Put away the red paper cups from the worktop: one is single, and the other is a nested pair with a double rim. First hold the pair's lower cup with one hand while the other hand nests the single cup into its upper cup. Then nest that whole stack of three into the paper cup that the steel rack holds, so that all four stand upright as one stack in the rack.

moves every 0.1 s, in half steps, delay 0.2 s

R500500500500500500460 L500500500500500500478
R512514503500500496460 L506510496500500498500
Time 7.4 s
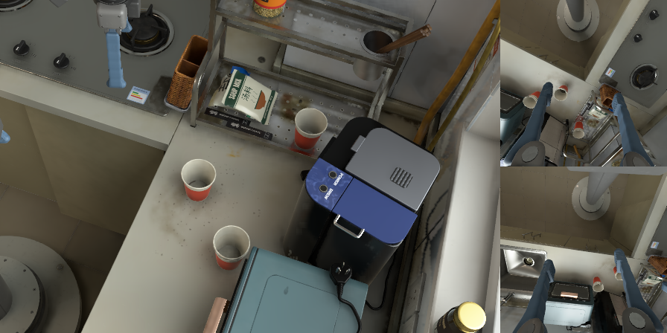C559 R419726374500600500498500600124e398682296 L459742452500600500498500600124e430700527

R529534508499502490460 L515524489500502496500
R553562514499504484460 L529542482500502494500
R573586517498506476500 L540558475501504492500
R585602522498508472500 L546566469499502490500
R588608524498508468500 L549572465499504488500
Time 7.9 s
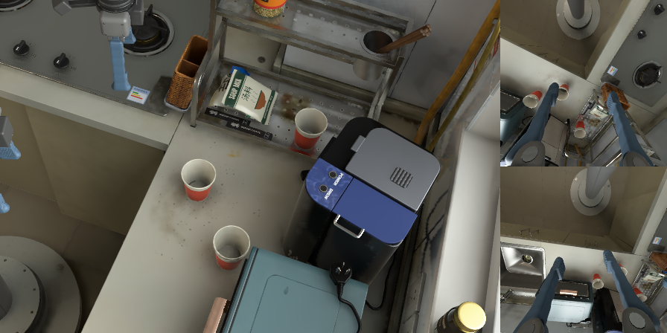C559 R424732375506600499500501600082e400684296 L462746451502600500499500600102e431702526

R590610527498508468500 L551570466499504488500
R592610525498506466500 L553570466501504486500
R594608527498506466500 L555568464501504486500
R594608527498506466500e548558530 L555568464499504486500
R594606527498506466500e548562536 L555566462499504488500
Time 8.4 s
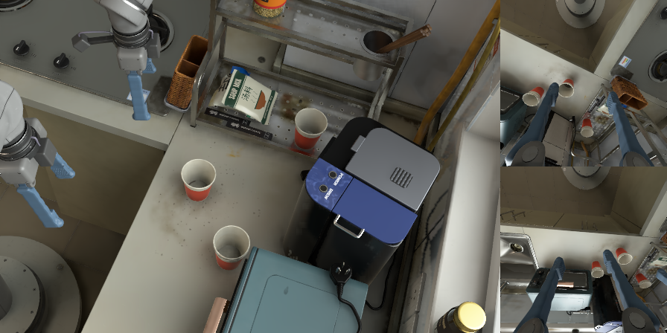C559 R443755380526596496506502600082e409694300 L472761444510600501502499600102e437708522

R596606527499506464500 L557566464499504488500
R598604525499506464500 L557566462499506488500
R600604525499504464500 L559564462499506488500
R602602525499504464500e540552553 L561566462499508488500
R605600524499504462500e538532563 L563566462499508490500
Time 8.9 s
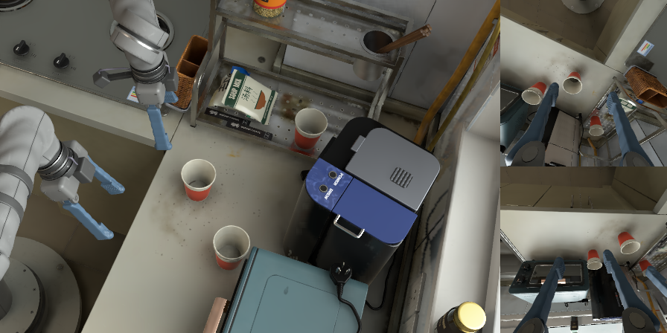C559 R462776385548588493511502599082e419705307 L484774436518598500505499600102e443714515

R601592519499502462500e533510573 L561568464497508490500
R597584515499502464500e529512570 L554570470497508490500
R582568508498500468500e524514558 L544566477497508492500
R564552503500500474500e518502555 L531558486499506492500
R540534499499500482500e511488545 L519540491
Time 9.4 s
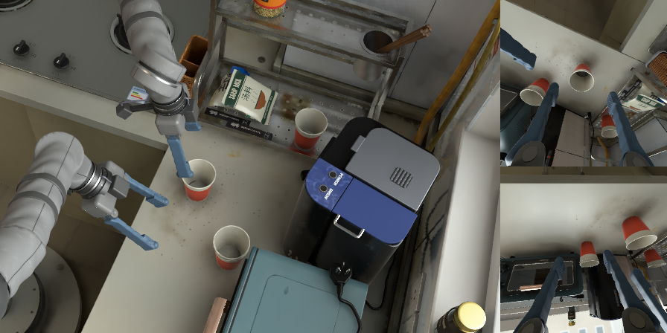C559 R483796390568573490514501599082e426712320 L496788429524597498510500599102e448722508

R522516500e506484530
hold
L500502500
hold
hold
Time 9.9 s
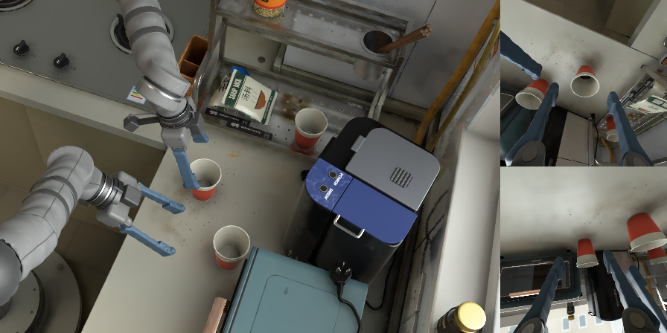C559 R490802390574566489514500599082e429712329 L499795427527596497512500599102e449727506

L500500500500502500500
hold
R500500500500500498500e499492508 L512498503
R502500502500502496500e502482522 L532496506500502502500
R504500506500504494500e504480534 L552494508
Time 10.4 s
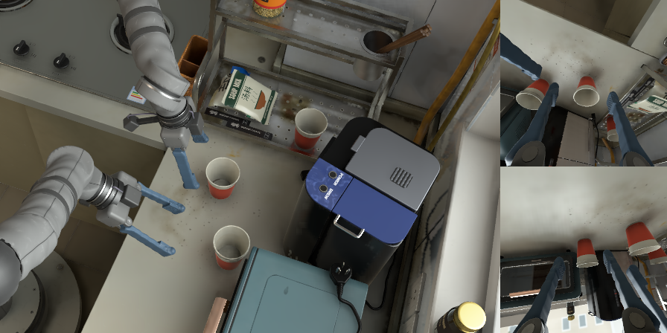C559 R490802390574566489514500599082e429711329 L499795427527596497513500599102e449727506

R505500512500508496500 L565492511
R505502512500510498500 L559496510498498498500
R505502512500510502500 L546502507500496496500
R503504510500508504500 L526508506500496496500
hold
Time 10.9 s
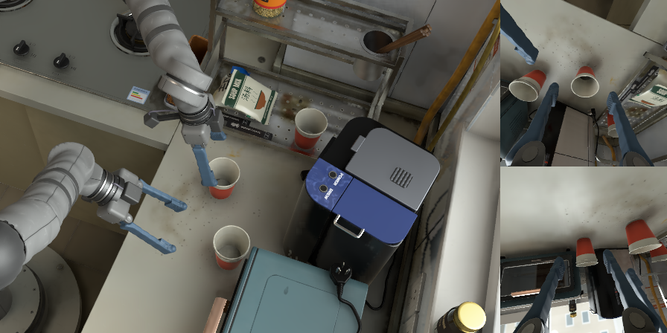C559 R491802391575564486519499598082e430709336 L510794429526596496513500599102e450727503

hold
R500500500 L502500500
hold
hold
R520518495 L502506500
R541536491 L504514500
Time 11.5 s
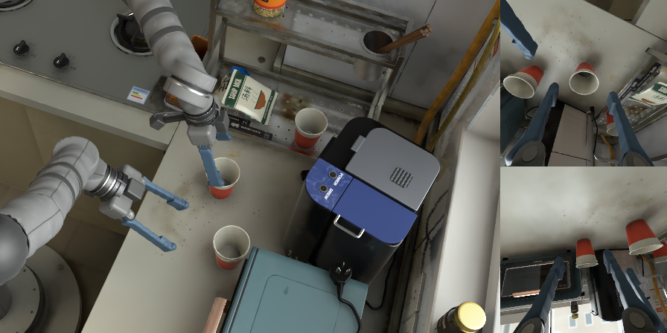C559 R491802392574565484521500598082e430709337 L512795429527596497512500599102e450727502

R563558485 L506524500
R577566484 L506528498
R586568482 L506532498
R592566481 L508538499
R594558481 L510542499
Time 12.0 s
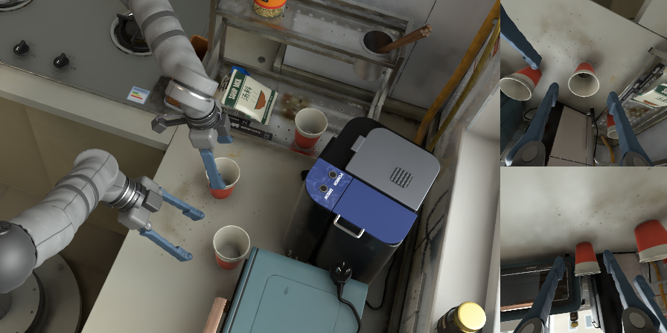C559 R501811390574565484521500598082e431717337 L513798429527596497512500599102e450729502

R592548481 L510542499
R579532484 L508540499
R561518486 L506534500
R539506493
R518502497 L502510500
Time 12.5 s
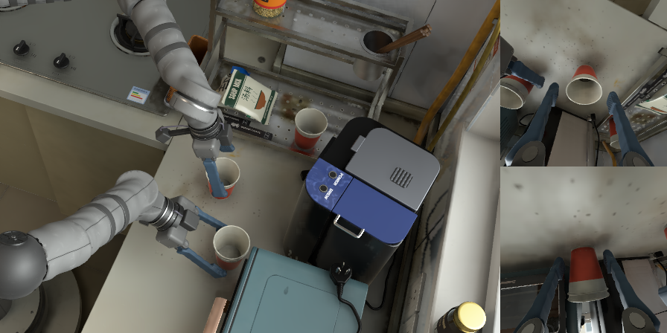C559 R520822386574566484521500598082e433731340 L515807429527596497512500599102e451734500

L500504500
hold
R500500500
hold
R500500500500500500477 L500500500500500500467
hold
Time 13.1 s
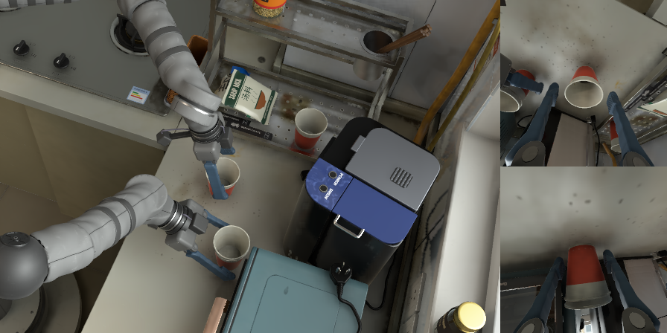C559 R523822385574565484521500598082e433733340 L515809429527596497512500599102e451735500

hold
hold
hold
hold
R500500500500500500497
hold
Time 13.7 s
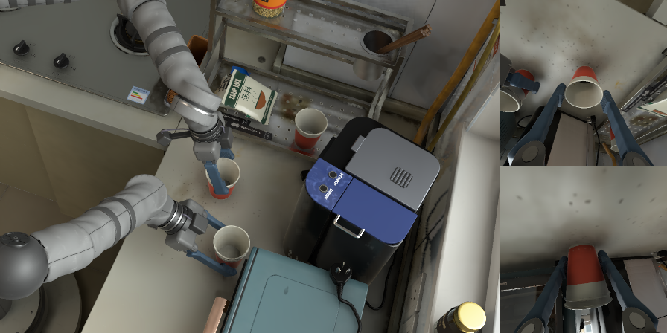C559 R523822385574565484521500598060e433733340 L515809429527596497512500599073e451735500

hold
hold
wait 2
R500498500 L500484500e500500502
R500496502500498500500 L500458498
R501494512500492500500 L502424494
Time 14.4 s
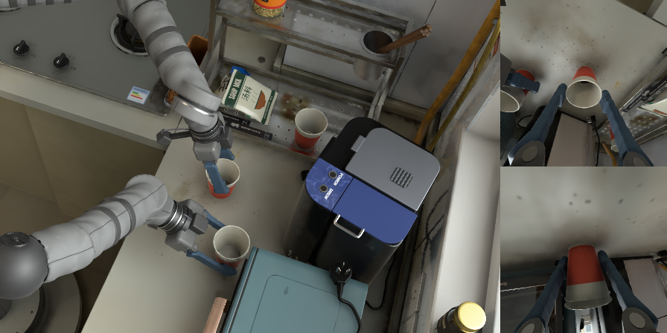C559 R523822385574565484521500598060e433733340 L515809429527596497512500599070e451735500

R500492526500484500500 L505394488
R501490544500474500500 L508384478500500500497
R502490560500464500500 L510388471500502500496
R503492570500456498500 L513406465500502500509
R503496574500452498500 L515426463500502500500
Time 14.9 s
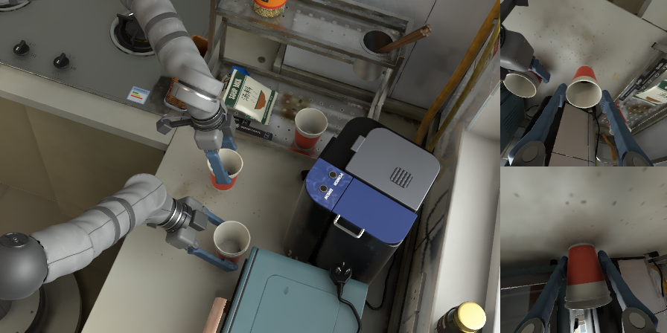C559 R523821390575565491511500599060e433732339 L516791427528596497512500599069e452725498

R502500576500452500500 L517446463500502500490
R502500578500450500500 L519464463500502500510
R502502576502452500500 L521480463500502500490
R501504570502456500500 L520494467500502500490
R500508558502464500500 L518508471500502500490
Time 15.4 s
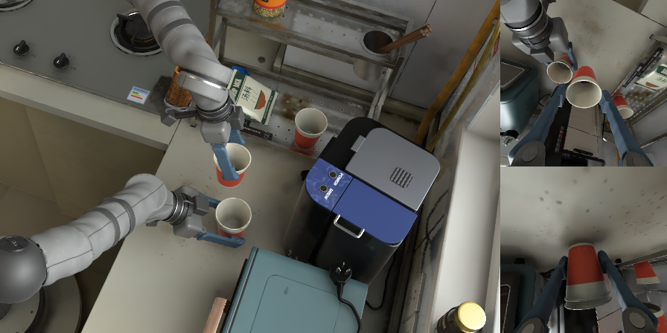C559 R523820404575565513482501598060e432732339 L518779420527596496513500599069e453719491

R501510544500472500500 L514520479500502500491
R500510528500482500500 L511522489
hold
L502506498
hold
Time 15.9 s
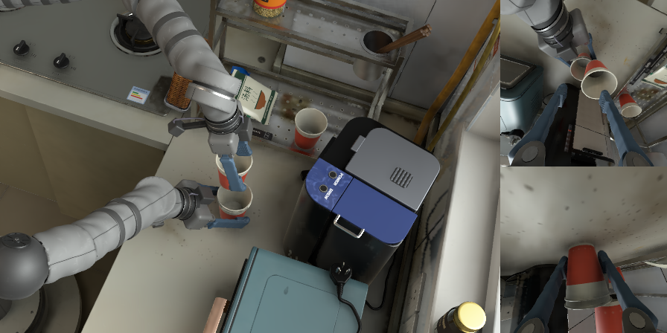C559 R524821415569565531458500591060e433734341 L522780415527596496514500599069e455719484

R500500500 L500500500500500500533
L500492500
L500480502
L498474506
L495474514
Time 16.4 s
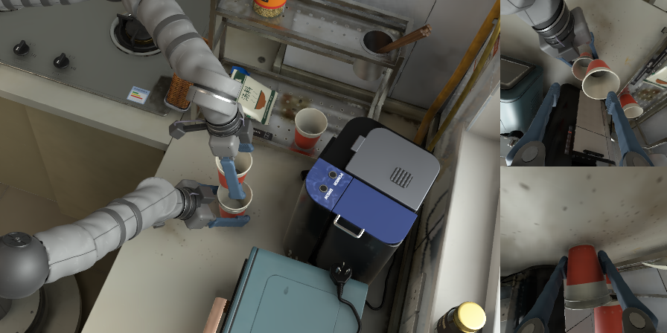C559 R524822416569565533457500590060e433735341 L522781414527596496515500599102e455720484

L492482524
L490490531
L487498535
L488504533
L492514525
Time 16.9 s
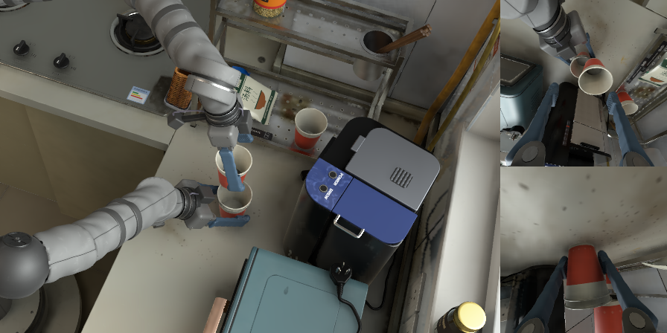C559 R524822416569565533457500590060e433735341 L521776417527596496515500599102e454717487

L495522518
L497532510
L500538506
L500536502
L500530500
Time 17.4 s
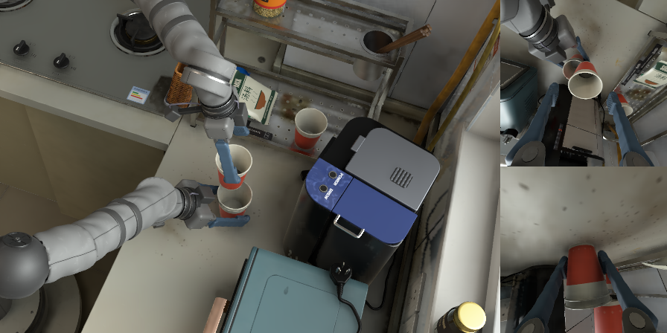C559 R524822416569565533457500590060e433735341 L519779422527596496515500599102e453718493

L500518498
hold
hold
hold
L500500500500500500467
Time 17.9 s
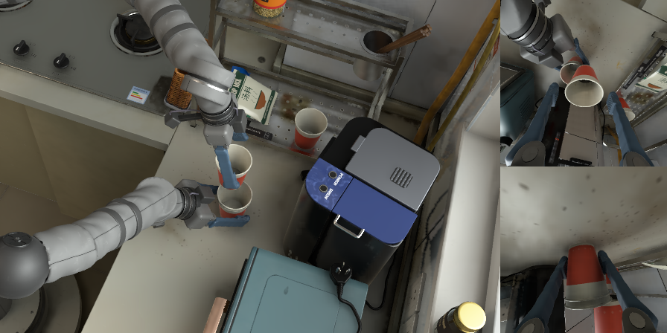C559 R524822416569565533457500590060e433735341 L519785423527596496514500599102e453721493

hold
hold
hold
hold
hold
hold
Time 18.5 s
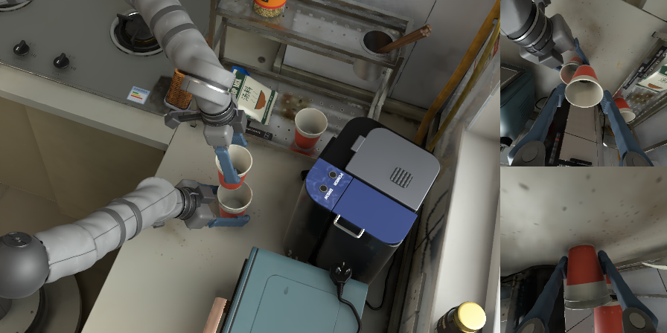C559 R524822416569565533457500590060e433735341 L519785423527596496514500599073e453721493

L500500500500500500496
hold
hold
hold
L500494498
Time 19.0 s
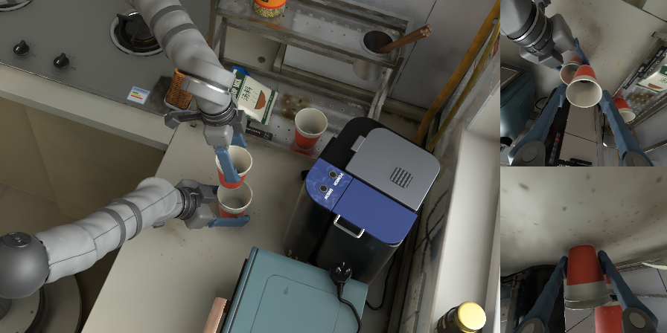C559 R524822416569565533457500590060e433735341 L519785423527596496514500599069e453721493

L500486496
L503480486
L508482475
L513488465
L515492459
L513496465
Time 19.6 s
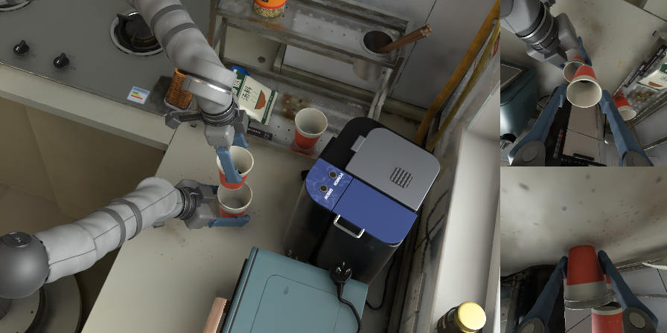C559 R524822416569565532457500590060e433735341 L520782420527596496514500599068e453720491

L508500475
L505502486
hold
hold
hold
